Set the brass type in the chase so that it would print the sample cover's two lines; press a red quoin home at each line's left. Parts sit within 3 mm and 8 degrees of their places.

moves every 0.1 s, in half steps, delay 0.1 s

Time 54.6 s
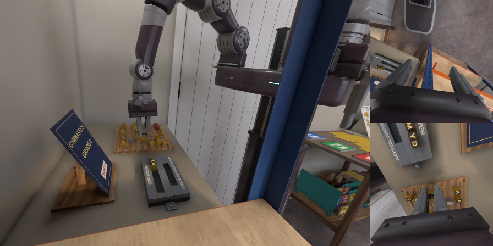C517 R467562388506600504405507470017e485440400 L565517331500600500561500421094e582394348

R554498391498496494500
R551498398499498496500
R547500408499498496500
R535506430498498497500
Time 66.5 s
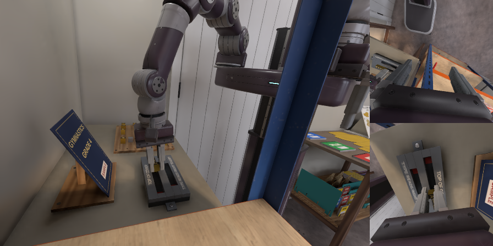C517 R485568352511599504406512467017e500452379 L565517331500600500561500421094e582394348

R499504503
R498502501
R496502501
R494500499498500501500
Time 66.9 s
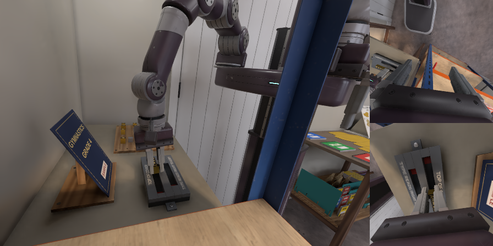C517 R484570352511599504406512467017e500454379 L565517331500600500561500421094e582394348

R497502499497500507500
R499504503496498512500
R499504503495498513500
R501504504496500512500
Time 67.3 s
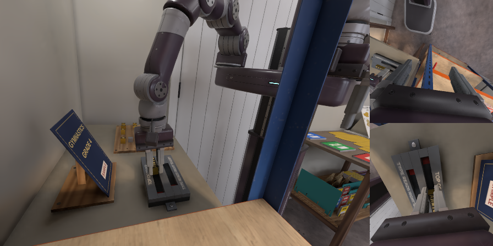C517 R484571352507600503406507466017e501454379 L565517331500600500561500421094e582394348

R501504504497500509500
R502502503
R502500503
hold
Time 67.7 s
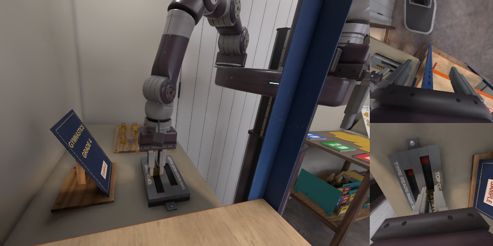C517 R484572352500600500406500466017e502453378 L565517331500600500561500421094e582394348

hold
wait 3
R501500504
hold
hold
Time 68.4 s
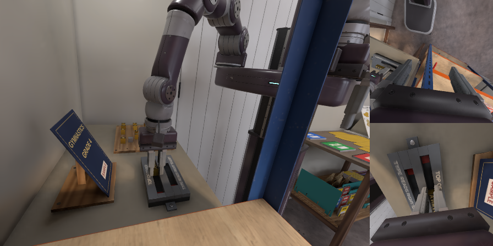C517 R484572352500600500406500466017e502453378 L565517331500600500561500421094e582394348

hold
R501498502500500500510
R501498502500500500506
hold
hold
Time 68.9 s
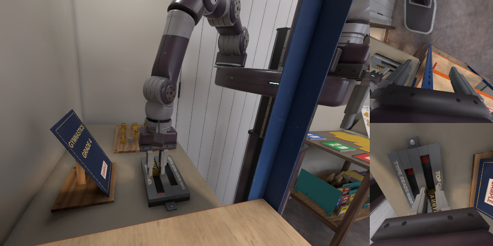C517 R484572352500600500406500466023e502453378 L565517331500600500561500421094e582394348

R501494502
R499480503
R499466506
R499456513
R494462531500498500505
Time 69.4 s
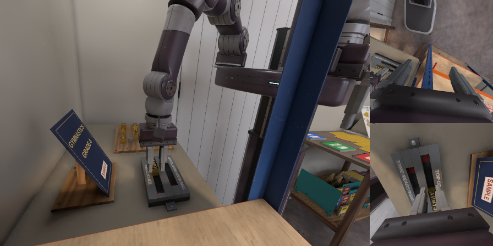C517 R484568353500600500406500466023e503449379 L565517331500600500561500421094e582394348

R485478556500496500500
R478492582500494500500
R472498608500492500500
R468498623502492499500
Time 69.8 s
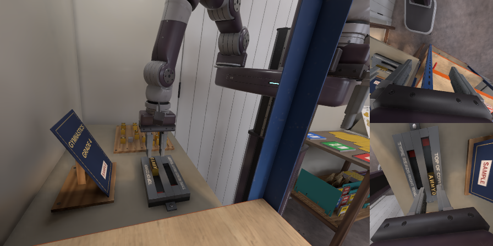C517 R481563364500600499407500463028e499442385 L565517331500600500561500421094e582394348

R467498626502492499500
R468498628500492500500
R468500628500492500500
R467500626502492499500e447496586 Le501500502
